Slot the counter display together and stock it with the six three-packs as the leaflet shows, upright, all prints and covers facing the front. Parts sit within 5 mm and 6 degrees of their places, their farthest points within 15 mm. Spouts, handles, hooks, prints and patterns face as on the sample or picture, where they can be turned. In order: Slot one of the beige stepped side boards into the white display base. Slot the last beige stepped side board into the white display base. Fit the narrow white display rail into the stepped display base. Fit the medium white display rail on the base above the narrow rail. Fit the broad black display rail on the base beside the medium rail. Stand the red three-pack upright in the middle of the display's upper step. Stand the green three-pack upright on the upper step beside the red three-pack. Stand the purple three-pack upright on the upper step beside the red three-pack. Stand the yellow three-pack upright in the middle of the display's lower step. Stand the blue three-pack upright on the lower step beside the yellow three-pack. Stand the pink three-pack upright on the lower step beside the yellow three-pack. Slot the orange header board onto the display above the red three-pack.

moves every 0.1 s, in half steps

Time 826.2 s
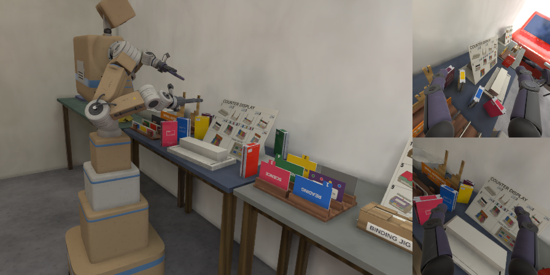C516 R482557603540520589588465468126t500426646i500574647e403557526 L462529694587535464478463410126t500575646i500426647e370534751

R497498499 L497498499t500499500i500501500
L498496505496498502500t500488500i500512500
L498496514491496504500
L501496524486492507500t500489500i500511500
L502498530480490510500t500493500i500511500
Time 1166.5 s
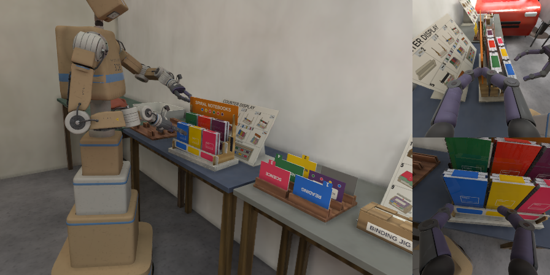C516 R473592598560550562573496432083t500438646i500538647e380566528 L482559647565542437429502429000t500507646i500497646e400533734

R487518542498504510500i500495500 Lt500493497i500510495
R487520540498504510500i500495500 Lt500494498i500509496
R486520538498504510500i500495500
R487518536498504510500i500495500 Li500509496
R488514526499502507500i500495500 Lt500493497i500510495
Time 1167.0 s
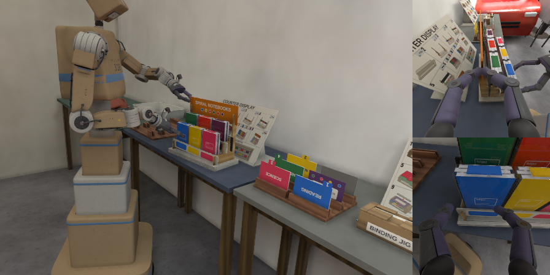C516 R469598609558556559571502429077t500438646i500532647e378568540 L482559647565542436429501429000t500507646i500496647e400533734

R492506511i500494500 Lt500494497i500509496
Ri500494500
Ri500494500
Ri500494500
Ri500494500
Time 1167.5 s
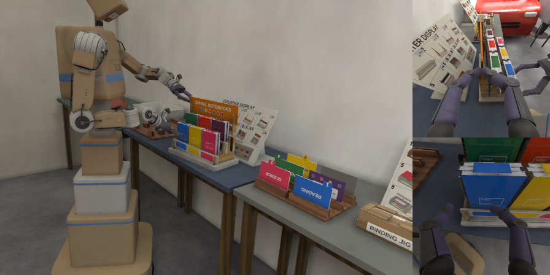C516 R469599610557557559571503429069t500438646i500524647e378568541 L482559647565542436429502429000t500507646i500496647e400533734

Ri500494500
R500496496i500494500
R499494494i500494500
R498496496i500494500
Ri500494500
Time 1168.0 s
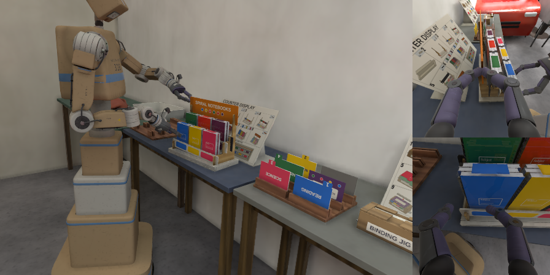C516 R469598610557557559571502429060t500438646i500515647e378568541 L482559647565542436429502429000t500507646i500497647e400533734

Ri500494500
Ri500494500
Ri500494500
Ri500494500 Li500508496
Rt500515500i500492496 Li500509496
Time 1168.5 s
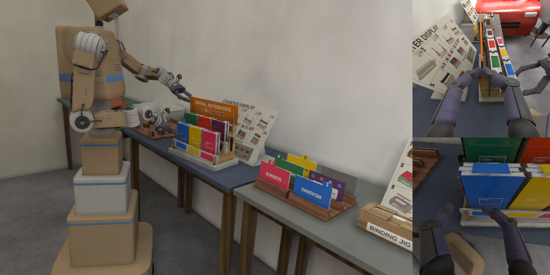C516 R469599610557557559571503429052t500438646i500507647e378568541 L482559647565542436429501429000t500507646i500496647e400533734

Rt500529499i500477487
Rt500512499i500499500
Rt500505499
Rt500505500
Rt500505500
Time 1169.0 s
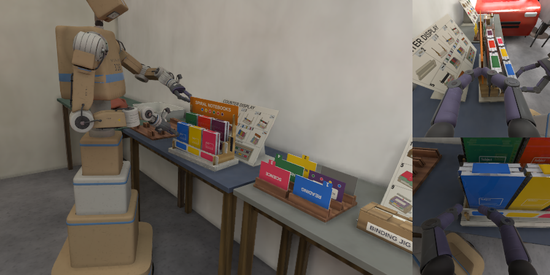C516 R469599610557557559571503429028t500457646i500502646e378568541 L482559647565542436429501429000t500507646i500496647e400533734

Rt500505500
Rt500505500
Rt500505500
Rt500505500
Rt500505500
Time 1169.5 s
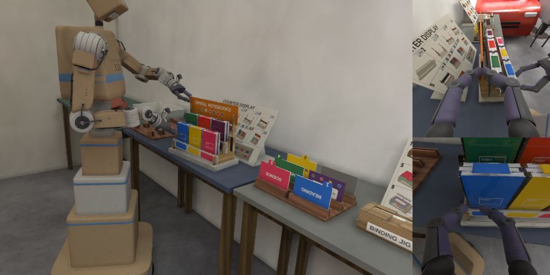C516 R469599610557557559571503429021t500466646i500504647e378568541 L482559647565542436429502429000t500507646i500497647e400533734

Rt500505500
Rt500505500
Rt500505500
Rt500505500
Rt500505500
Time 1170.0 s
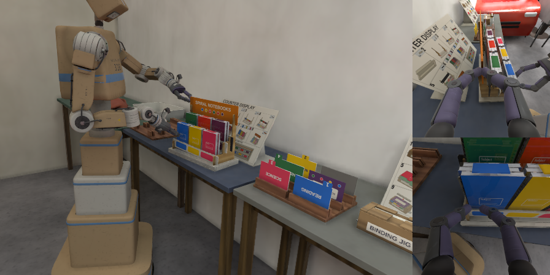C516 R469599610557557559571503429013t500474646i500504647e378568541 L482559647565542436429501429000t500507646i500496647e400533734

Rt500505500
Rt500505500
Rt500505500
Rt500505500
Rt500505500
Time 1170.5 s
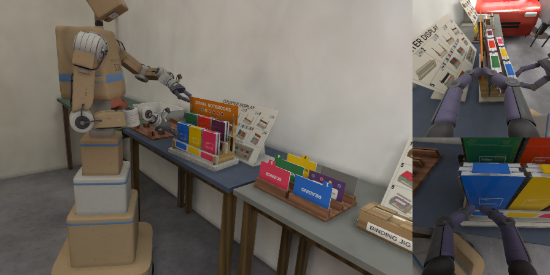C516 R469599610557557559571503429006t500481646i500504647e378568541 L482559647565542436429502429000t500507646i500496647e400533734

R499498498t500505500
R500502500t500505500
R501506502t500505500
R504506503t500505500
R503506501t500505500
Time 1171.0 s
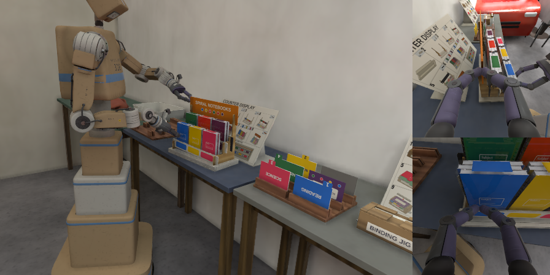C516 R469600611557557559571503429000t500489646i500504647e378568542 L482559647565542436429502429000t500506645i500497647e400533734

R503508501t500505500
R503508501t500506500
R504506503t500510495i500485492
R502506504498500501500t500504498i500493497
R501508502i500494497
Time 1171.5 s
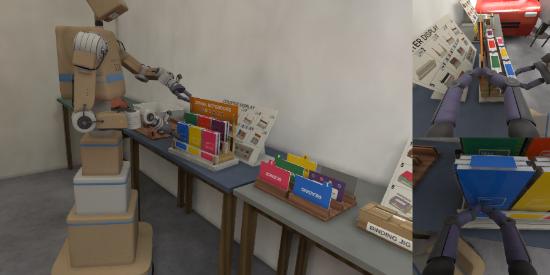C516 R470602612557558559571502429000t500493646i500505647e379568543 L482559647565542436429502429000t500507646i500496647e400533734

R501508502t500504498i500492497
R503508501t500516492i500476487
R500508500t500526484i500462472
R500510500t500532478i500456462
R500510500
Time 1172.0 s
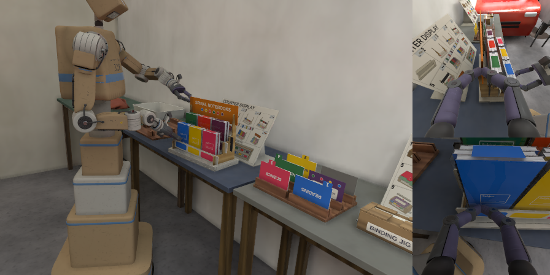C516 R470605612557558559571502429000t500494645i500504646e380568543 L482559647565542436429502429000t500507646i500496647e400533734

R499512498
R501514497t500530479i500457463
R501516497
R500518496
hold
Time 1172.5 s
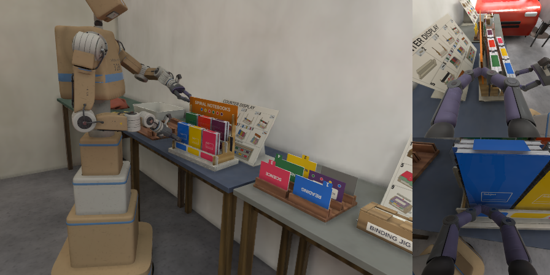C516 R470607612557557559571502429000t500494645i500504646e380568543 L481559648565542437430502429000t500506645i500496647e400533734

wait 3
L504498494
L504498491
hold
L504498491
L506498490
hold
L505496488
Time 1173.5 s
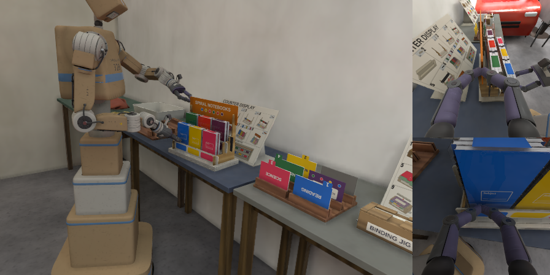C516 R470607612557557559571502429000t500494645i500504646e380568543 L482559648565542437429502429000t500506645i500496647e400533734

L507498487
hold
L506498490
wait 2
R498506496 L504498494
R497498495 L502498495
R496492496500500500500 L498498496
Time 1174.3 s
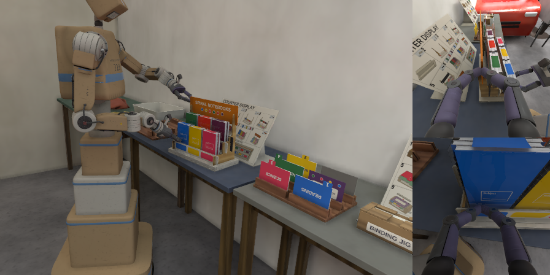C516 R470606612557557559571502429000t500494645i500504646e380568543 L482559647565542437429502429000t500506645i500495647e400533734

R496486496 L496496500
R491468491t500528481i500459467
R490454485t500529481i500458466
R499450467502498495500t500530479i500457463 L496498497
R512454447501496488500t500529480i500457464
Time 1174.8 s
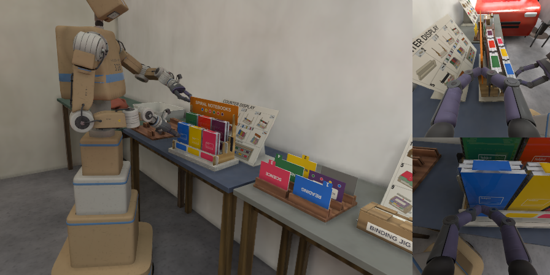C516 R470598609558556559571501430000t500494645i500504646e378568540 L481559648565542436429501429000t500506645i500495648e400533734

R517456427503494483500t500516490i500472480 Li500510495
R519456417504494482500t500486500i500508498 Li500510495
R518458411506492481500t500470502i500536501
R515460410506490481500t500464502i500541502
R512460407505490479500t500472501
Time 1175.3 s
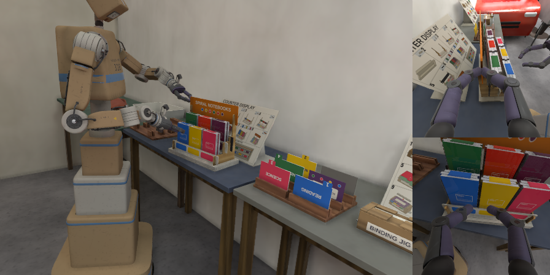C516 R474587588562545565575492434041t500470647i500527647e381564519 L481559647565542436429502429000t500507645i500495647e399533735

R509460406505492479500
R504460406506492481500i500506499
R500458406506492481500t500499500i500501499
R492456412506494481500
R485452416505496479500t500501500
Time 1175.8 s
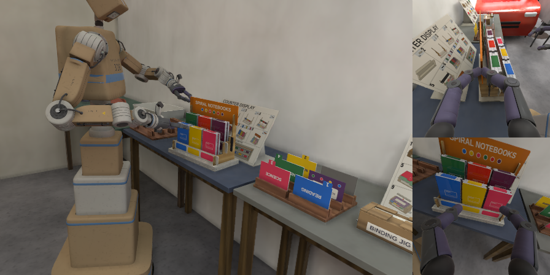C516 R475576563563531571577482439070t500456646i500543646e377554501 L481559647565542436429502429000t500507645i500495647e399533734

R475444423503498479500
R465440435502500481500
R456434453498504483500
R451430469496506484500
R452438484496506488500
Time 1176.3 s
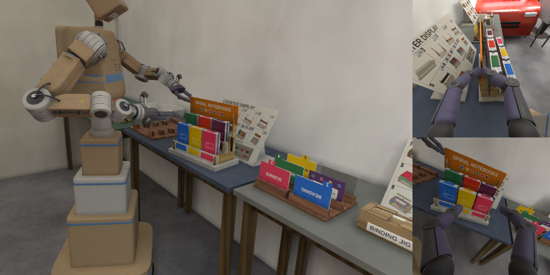C516 R466560548568521571573470439069t500457646i500543646e363544494 L481559647565542436429502429000t500507646i500495647e399533734

R462452495496506493500
R480472501
R494490501
hold
hold
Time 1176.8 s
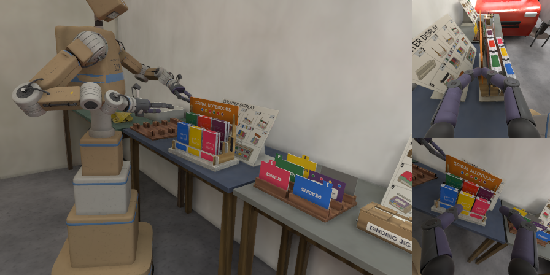C516 R462554547570520568570467437069t500457646i500543646e357541495 L482559647565542436429502429000t500506645i500496647e400533734

hold
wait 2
R496498502
hold
R497496504
hold
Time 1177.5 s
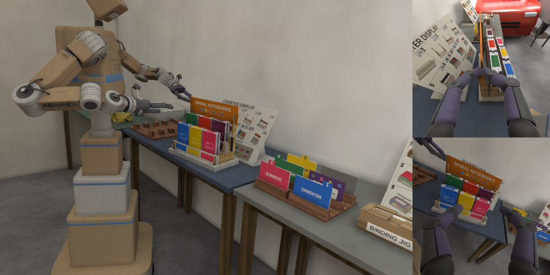C516 R461554547570520569570467437069t500457646i500543646e357541495 L481559647565542437429502429000t500507646i500495647e400533734

hold
R497498499
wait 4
L487482511e496482515
L477464521
L471456528t500493497i500512494
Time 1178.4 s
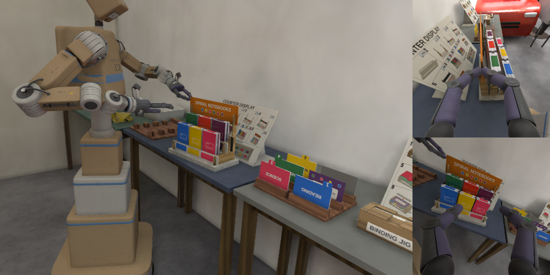C516 R462554547570520569570467437069t500457646i500543646e356541495 L479556649565542437430502429000t500507646i500495647e398530737

L473456531500502500500
L484478544504506494500t500500499i500504497
L496500558510510488500t500512500i500488499
L498512581516514487500t500520501i500478500
L496510600519514488500t500519500i500478500
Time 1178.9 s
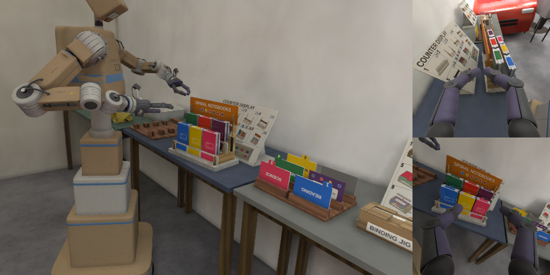C516 R461554547570520569570467437069t500457646i500543646e357541495 L476552663563542435426511434012t500517646i500488646e390522745

L488500606519510493500t500512500
L480488604518508500500
L475478602514504506500i500497500
L470470602513502507500
L464466598511500508500
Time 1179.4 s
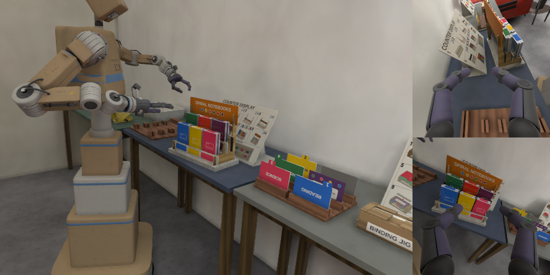C516 R461554547570520569570467437069t500457646i500543646e357541495 L471549691559552438422520441040t500528646i500472646e377508752

L460464594509498509500
L454464592507494510500
L450462588505492511500
L446460585504490512500
L444458584503490510500
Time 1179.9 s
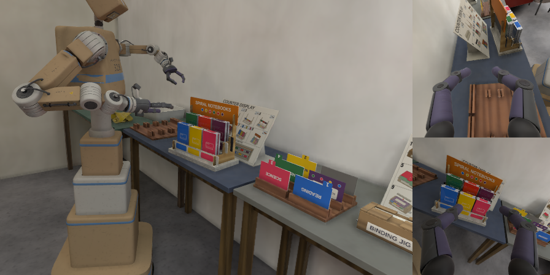C516 R461554548570519569570467437069t500457646i500543646e357541495 L459540716558560445424517438040t500528646i500472646e362495754

L439460580500488509500
L436462577499484507500e436456485
L428460574497482508500
L426460571495480507500
L424460567495478507500
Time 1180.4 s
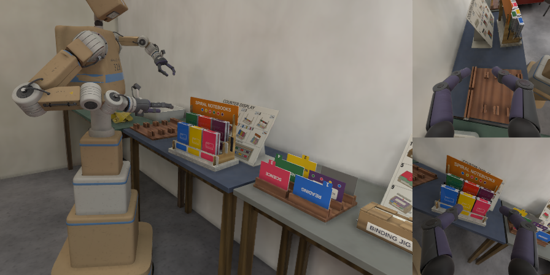C516 R461554548570520569570467437069t500457646i500543646e357541495 L442530737561563453433510427040t500528646i500472646e344483749

L424458563495476507500
L424456554493472508500
L431458541490470507500
L448466526492476506500
L467476514494482505500
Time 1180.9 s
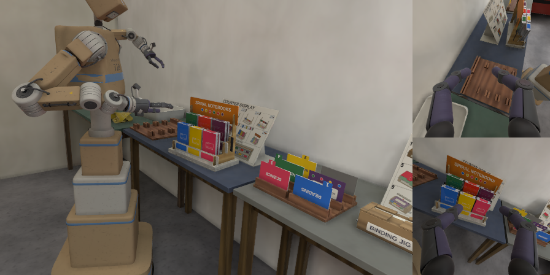C516 R461554548570519569570466437069t500457646i500543646e357541495 L424520750568564464452501412040t500528646i500472646e329476740

L485486505
hold
L502498499500500500500
hold
R502500499t500506500i500494500
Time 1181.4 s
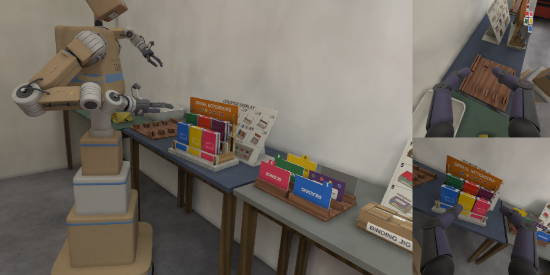C516 R461554548570520569570467437069t500457646i500543646e357541495 L422519751568564466456499410040t500528646i500472646e327475739

R511510499502496499500t500503500i500495500
R521522501503490501500t500515498i500478497
R531532504504484503500t500505500i500495500
R537536506504482504500t500505500i500495500
R532532506503486505500t500506499i500491499
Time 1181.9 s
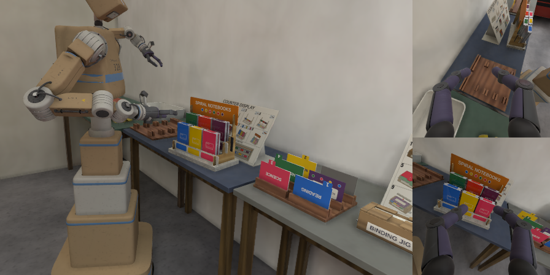C516 R468561549562518577578470445048t500467646i500531646e368543492 L422519751568565466456499410040t500528646i500472646e327475739

R525526505502488504500t500518496i500474493
R513512503t500504500i500495500
Rt500495502i500509502
hold
hold
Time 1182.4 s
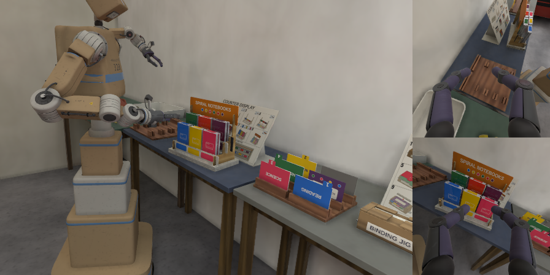C516 R470564550558519579580471448042t500469646i500528646e374544490 L422519751568565466456499410040t500528646i500472646e327475739

hold
hold
B503495500
B508486500
B513476500
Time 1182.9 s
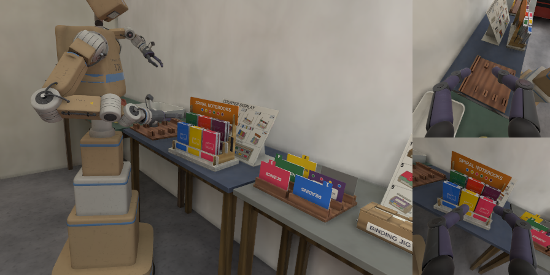C516 R472563547558519579580470448045t500468646i500531646e376544488 L424519749568564466456499410040t500528646i500472646e329475737

R504502491501500502500 B518467500
R504502494 B523459500
B527452500
B529447500
B532443499
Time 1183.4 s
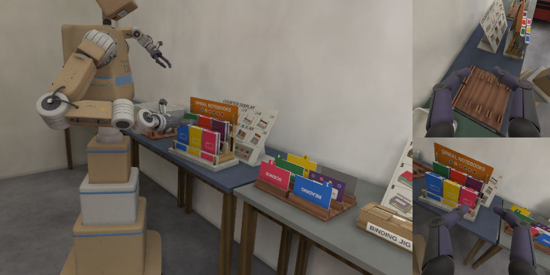C516 R490563525558519579580471448046t500468646i500531646e391544468 L441519726568564466456499410040t500528646i500472646e344475717

R500498500 B534439499
B533440500
B532441500
B530446500
B528450500
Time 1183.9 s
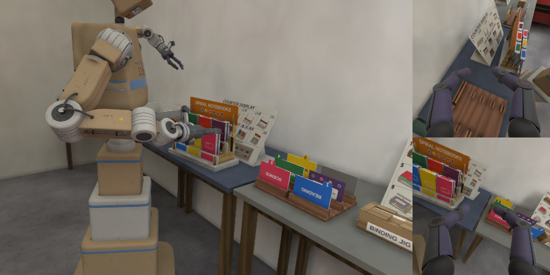C516 R512564497558519579580471448046t500468646i500531646e413544440 L463519698568565466456499410040t500528646i500472646e366475689

B524457500
B519465500
B514474500
B510483500
hold
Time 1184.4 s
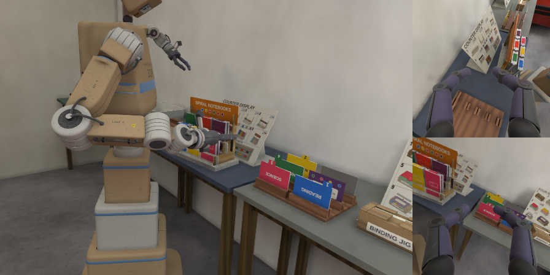C516 R522564484558519579580471448046t500468646i500531646e425544425 L474519685568565466456499410040t500528646i500472646e378475674

hold
hold
hold
hold
hold
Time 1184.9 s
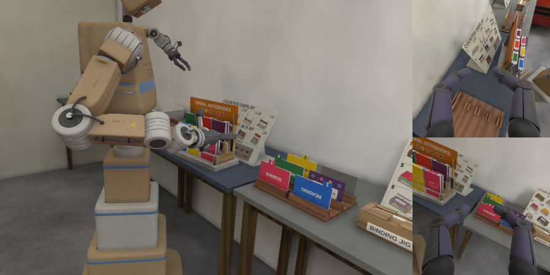C516 R522564484558519579580471448046t500468646i500531646e425544425 L473519685568565466456499410040t500528646i500472646e379475674

hold
hold
hold
R504502521499494503500
R509506545496486506500
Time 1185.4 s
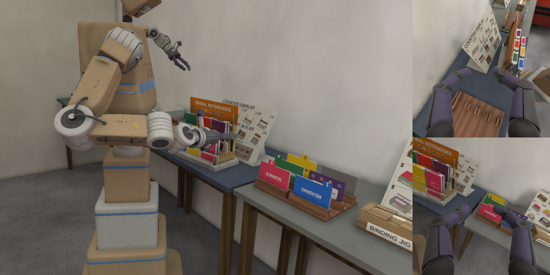C516 R522564488556520581582472450046t500468646i500531646e427545425 L473519685568564466456499410040t500528646i500472646e378475674

R513510570493478508500
R513510585492474511500
R512512595490472512500
R511514597490470512500
R509514603490468512500
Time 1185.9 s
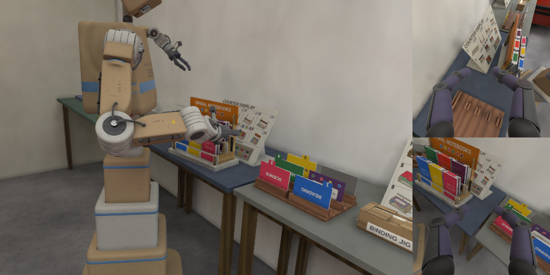C516 R525568512532531590594477474046t500468646i500531646e449548427 L473519685568565466456499410040t500528646i500472646e378475674

R504514603488468513500
R502514602487470511500
R502514602488470508500
R499514601488470508500
R497516602488470508500
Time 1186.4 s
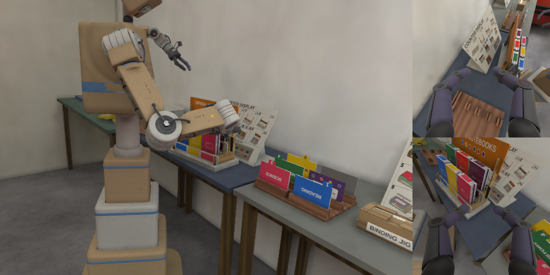C516 R525573539504542591599485503046t500468646i500531646e476549444 L474519686568565466456499410040t500528646i500472646e378475673

R496518600487472506500
R495518601487472504500
R492516596487474502500e571462592
R490516588487476502500e560456589
R490514570489482501500e544462579
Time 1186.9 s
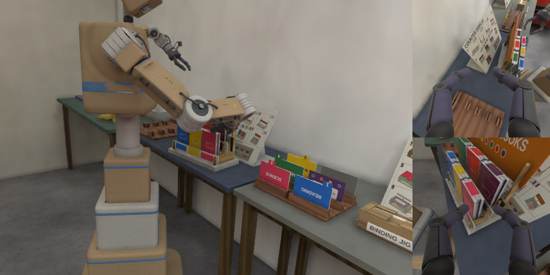C516 R523579565481551584596490528046t500468646i500531646e496542468 L474519686568565466456499410040t500528646i500472646e378475673

R491508549493488499500
R495502525
R498500505497498499500
R499498498
hold
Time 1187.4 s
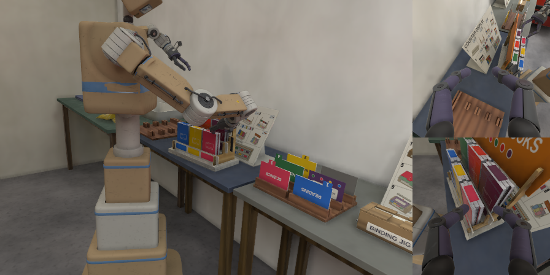C516 R523580570477553581594491532046t500468646i500531646e500538477 L473519685568565466456499410040t500528646i500472646e378475673

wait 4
R497496495
hold
hold
R498498496
hold
hold
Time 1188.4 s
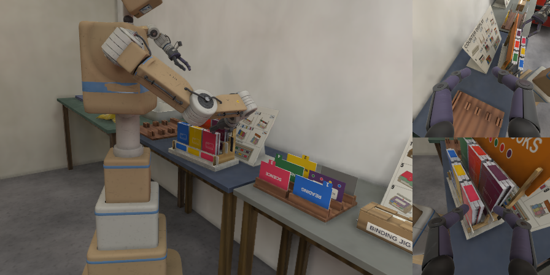C516 R523580569477553581594491532046t500468646i500531646e499538476 L473519686568565466456499410040t500528646i500472646e378475673

R491510504
R486522512
R483526515
R483524515502502499500
R484524513
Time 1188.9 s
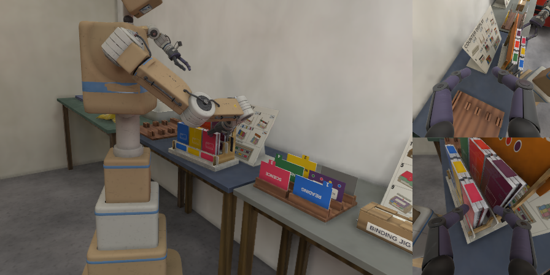C516 R520586573478553582594491532046t500468646i500531646e497541479 L473519686568565466456499410040t500528646i500472646e378475673

R485520510
R491510504
R496502500
hold
Rt500506500i500495500
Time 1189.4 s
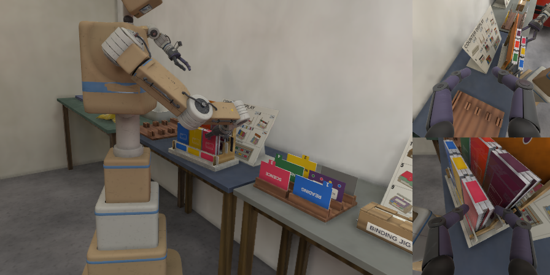C516 R518589574478553582594490531046t500468646i500531646e496542480 L474519686568565466456499410040t500528646i500472646e378475673

hold
hold
Rt500506499i500495500
Rt500506499i500495500
Rt500501500i500499500
Rt500506499i500492498
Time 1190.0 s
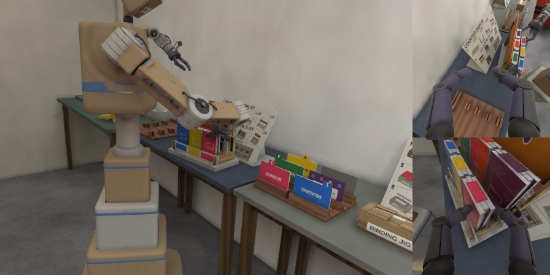C516 R518589574478553582595490531034t500475646i500526647e496542480 L473519686568565466456499410040t500528646i500472646e378475673

Rt500511496i500483494
Rt500516494i500477492
hold
Rt500516494i500478492
Rt500516495
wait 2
R499494498500498500500
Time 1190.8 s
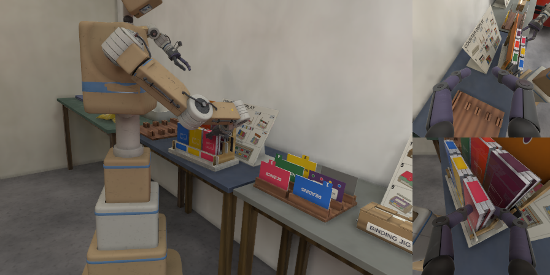C516 R518589574478553582594491531030t500477646i500523646e496542480 L473519686568565466456499410040t500528646i500472646e378475673

R498494496
R500494496
R499496494
R499496494
R500498496
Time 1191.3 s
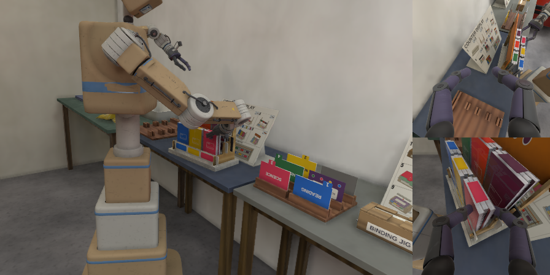C516 R518589574477553582594491532029t500477646i500523646e497541480 L474519686568565466456499410040t500528646i500472646e378475673

hold
R499498498
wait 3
Rt500508498i500489497
R498498496t500499500i500499500
Rt500498500i500502500
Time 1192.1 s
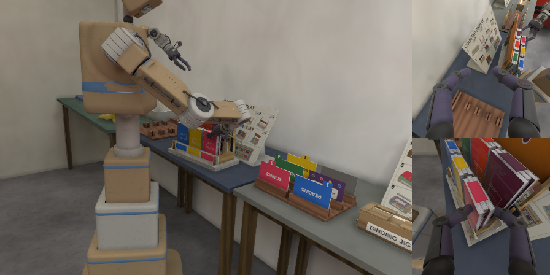C516 R519589573477553582594491532031t500476646i500524646e497541480 L473519686568565466456499410040t500528646i500472646e378475673

Rt500496500i500504500
R497498499t500495500i500506500
Rt500494499i500506500
Rt500497500i500503501
hold
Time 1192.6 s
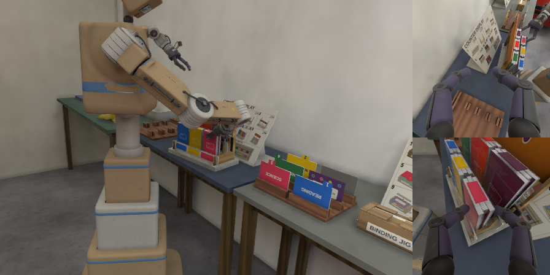C516 R519589574477553582594491532044t500469646i500530647e497541480 L473519686568565466456499410040t500528646i500472646e378475673

hold
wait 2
R505480488
R513464478
R517456471
R514454466
